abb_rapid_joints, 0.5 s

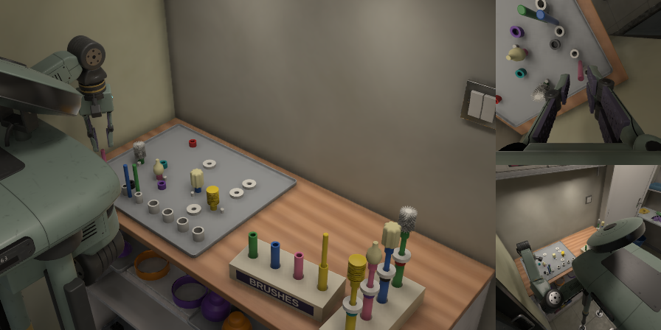R joints -106 108 68 105 65 105 118, 509 330 136, 0 -1 -100, -83 56 0, 25. Torso joints 591. Base. Camera -240 -874 993, 60 56 -57, 67 -74 -2
MoveAbsJ [-106.2,108.3,68.2,105.0,65.4,105.0,118.2], vmax, fine, tool0;
g_MoveTo 25.2;
Set_torso [591.4];
Set_base [0.0,0.0,0.0];

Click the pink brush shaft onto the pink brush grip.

MoveAbsJ [-106.0,108.3,68.5,104.4,66.2,105.1,118.9], vmax, fine, tool0;
Set_base [-0.1,-0.1,0.0];
